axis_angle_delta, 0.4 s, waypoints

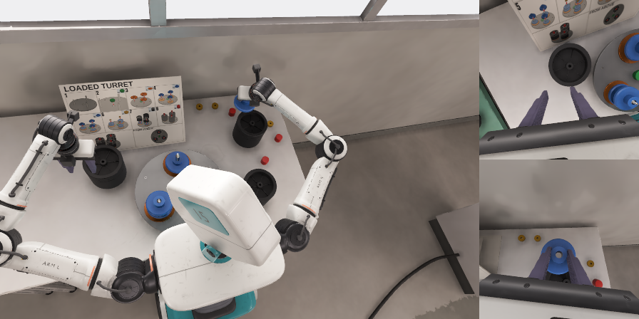R 638 -295 195, 47 -10 -87, -21 -98 0, 39. L 438 346 204, 0 0 -100, -20 -98 -1, 57. Base. Camera -26 146 1196, 35 -30 -89, -28 -94 20

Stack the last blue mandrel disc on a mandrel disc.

right position: -7.0 12.6 0.1; rotation: 0.38 0.89 0.27 0.4; gripper: 2.9
left position: 0.0 0.0 0.0
base: 0.0 0.0 0.0
